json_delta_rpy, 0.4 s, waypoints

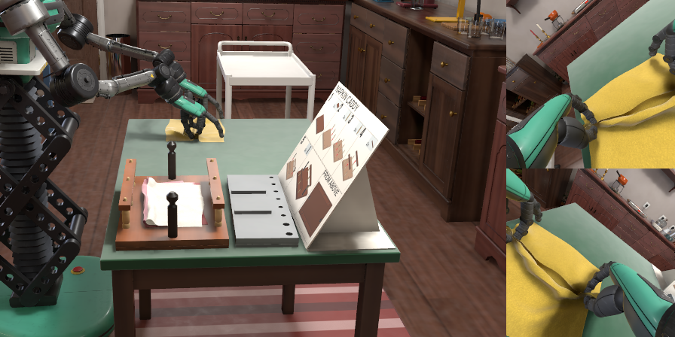R 464 48 774, 2 5 -100, 100 -2 2, 37, tips 14 40 123, 21 53 123, 4 132 118, -10 38 59, -21 37 55. L 481 238 773, 2 -5 -100, -100 1 -2, 37, tips 16 -42 122, 21 -56 124, 4 -131 118, -10 -38 58, -21 -37 55. Base. Camera 370 -1967 1406, 13 93 -34, 99 -13 3

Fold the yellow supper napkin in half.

{"right": {"position": {"x": -1.1, "y": -2.6, "z": -0.9}, "rotation": {"roll": -0.3, "pitch": 0.3, "yaw": 0.0}, "grip": 0.36, "thumb": {"thumb_x": -0.2, "thumb_y": -0.2, "thumb_z": 1.1}, "index": {"index_x": -0.8, "index_y": -7.7, "index_z": -3.7}, "middle": {"middle_x": 0.1, "middle_y": 0.0, "middle_z": 0.0}, "ring": {"ring_x": -0.1, "ring_y": 0.0, "ring_z": 0.1}, "little": {"little_x": 0.6, "little_y": -0.2, "little_z": 0.3}}, "left": {"position": {"x": -1.4, "y": -1.8, "z": 0.2}, "rotation": {"roll": -0.1, "pitch": 0.2, "yaw": 0.0}, "grip": 0.21, "thumb": {"thumb_x": 13.0, "thumb_y": -20.2, "thumb_z": -7.9}, "index": {"index_x": -0.9, "index_y": 10.4, "index_z": -4.2}, "middle": {"middle_x": 0.0, "middle_y": -0.1, "middle_z": 0.0}, "ring": {"ring_x": -0.1, "ring_y": 0.5, "ring_z": 0.6}, "little": {"little_x": 0.9, "little_y": 0.2, "little_z": 0.3}}}
